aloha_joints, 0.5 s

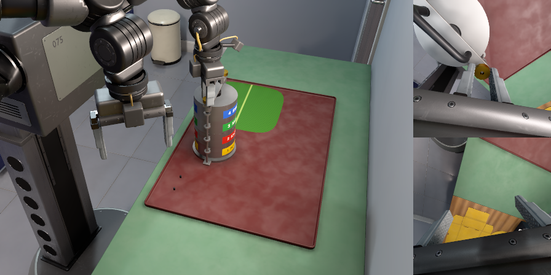R joints 147 30 -125 117 -66 41 -139, 441 -240 362, 0 0 -100, 76 65 0, 110. L joints 124 16 -111 119 -64 24 54, 435 111 247, 0 0 -100, 66 -75 0, 26. Torso joints 740. Base. Camera 789 -718 867, -30 70 -64, 92 40 1
[2.172, 0.276, -1.939, 2.080, -1.122, 0.416, 0.937, 0.23, 2.559, 0.526, -2.180, 2.049, -1.154, 0.709, -2.434, 1.00, 0.740, 0.000, 0.000, 0.000]

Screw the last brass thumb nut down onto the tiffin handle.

[2.211, 0.258, -1.997, 2.086, -1.058, 0.422, -0.273, 0.00, 2.560, 0.526, -2.180, 2.048, -1.155, 0.711, -2.435, 1.00, 0.739, 0.000, 0.000, 0.000]
